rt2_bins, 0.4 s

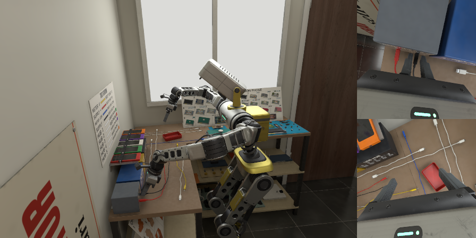R 443 -371 206, 43 -6 -90, -15 -99 0, 110. L 583 255 51, 48 -1 -88, -1 -100 0, 21. Base. Camera 448 1152 740, -6 -94 -34, -99 8 -6

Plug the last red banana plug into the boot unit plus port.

0 128 128 128 128 128 128 0 108 104 150 128 128 107 207 128 128 128
